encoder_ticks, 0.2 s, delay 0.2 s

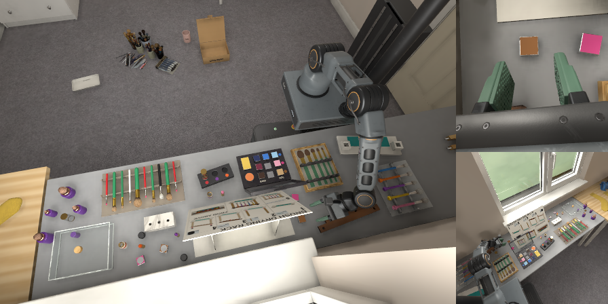R joints -90 66 68 123 -57 118, 188 581 850, 71 8 -70, 16 -99 5, 50. Torso joints 530. Base. Camera 578 717 1804, -6 -43 -90, -99 14 1
1019,2796,2827,3443,1396,3387,50,530,0,0,2048

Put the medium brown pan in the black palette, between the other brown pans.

1027,2841,2756,3442,1356,3438,50,530,0,0,2048
